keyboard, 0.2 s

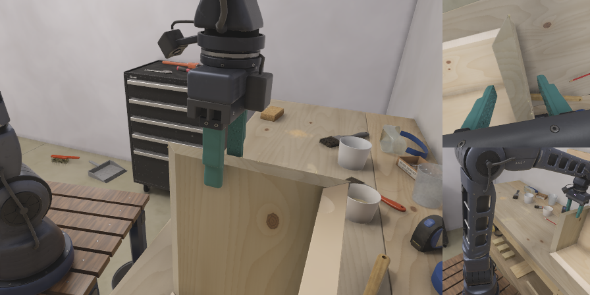R 12 190 348, 0 100 -1, 38 1 93, 60. Camera 1471, 2 44 90, 100 -4 0

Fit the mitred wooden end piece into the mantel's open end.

> a27 r21 w13
